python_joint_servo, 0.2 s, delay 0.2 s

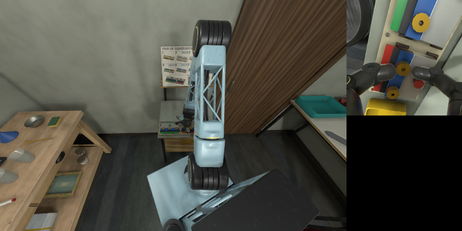R joints 26 41 4 136 13 -4 -29, 482 -171 46, 11 -2 -99, 99 -13 11, 24, tips 0 -25 158, 30 124 157, 0 22 160, -30 125 157. Torso joints 611. Camera 9 171 937, 57 -27 -78, -43 -90 0
arm.servo_j([0.459, 0.717, 0.063, 2.379, 0.220, -0.061, -0.503])
arm.gripper.move(0.024)
arm.move_thumb(0.000, -0.025, 0.158)
arm.move_index(0.030, 0.124, 0.157)
arm.move_middle(0.000, 0.022, 0.160)
arm.move_ring(-0.030, 0.125, 0.157)
torso.move(0.611)

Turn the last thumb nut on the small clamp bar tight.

arm.servo_j([0.574, 0.728, 0.146, 2.348, -0.182, 0.018, -0.862])
arm.gripper.move(0.022)
arm.move_thumb(0.000, -0.023, 0.158)
arm.move_index(0.030, 0.124, 0.158)
arm.move_middle(0.000, 0.020, 0.160)
